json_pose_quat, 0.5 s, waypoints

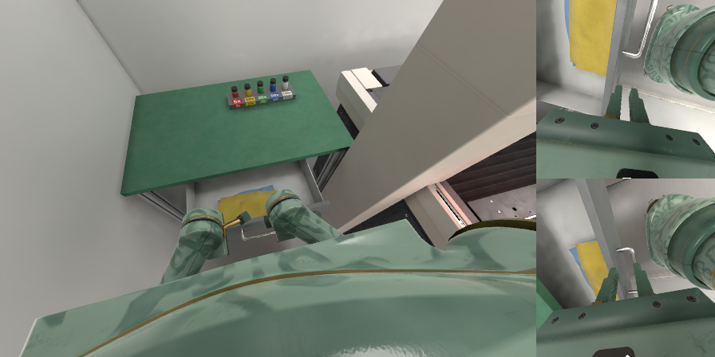R 265 -83 783, 14 -1 -99, -99 0 -14, 28. L 265 93 784, 14 0 -99, -99 0 -14, 14. Base. Camera 130 -16 1352, 46 -12 -88, -24 -97 0
{"right": {"position": [0.265, -0.083, 0.783], "rotation": [0.045, -0.704, 0.707, -0.052], "gripper": 0.028}, "left": {"position": [0.265, 0.093, 0.784], "rotation": [0.049, -0.706, 0.705, -0.048], "gripper": 0.014}, "base": [0.000, 0.000, 0.000]}

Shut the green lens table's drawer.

{"right": {"position": [0.257, -0.057, 0.711], "rotation": [0.047, -0.704, 0.707, -0.051]}, "left": {"position": [0.266, 0.093, 0.784]}}
